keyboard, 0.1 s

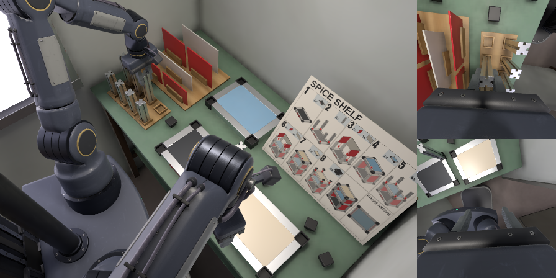R 14 600 193, 0 100 0, 40 0 -92, 70. L -218 838 775, 0 100 0, -72 0 -69, 25. Base. Camera 1746, 0 85 53, 100 0 0

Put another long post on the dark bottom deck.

L> x25
